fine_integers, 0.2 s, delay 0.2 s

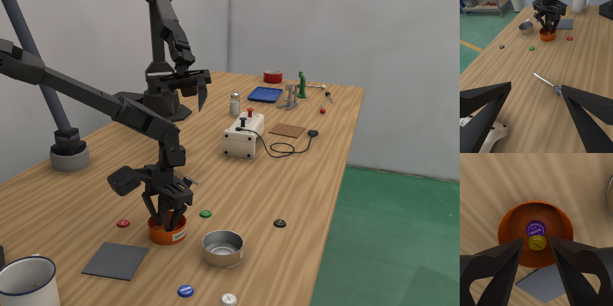R 377 -229 826, -5 -8 -100, 83 -56 0, 34. L 300 110 958, 35 -65 -68, -93 -29 -20, 66. Camera 703 -908 1332, -24 88 -41, 96 28 2
37708,-22867,82640,27344,14418,-1318,3364,30027,10977,95849,20408,-16435,10610,6600

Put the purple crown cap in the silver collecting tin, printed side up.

38135,-22322,82168,27750,14580,-241,3361,30020,10975,95839,20407,-16438,10615,6600
